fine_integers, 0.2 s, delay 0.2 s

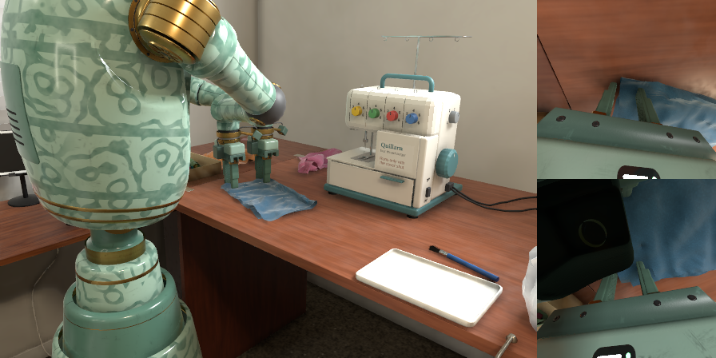R 383 142 13, 1 -4 -100, -11 -99 4, 35. L 488 130 13, -1 -3 -100, -10 -99 3, 35. Base. Camera -243 -908 416, 56 77 -31, 81 -59 0
38336,14163,1319,30979,-1684,221,3504,48834,13002,1287,31067,-1626,-89,3491,0,0,0

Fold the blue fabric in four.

38352,13660,1175,30945,-1685,241,2740,48748,12594,1135,31065,-1625,-96,2681,-1,-2,-3
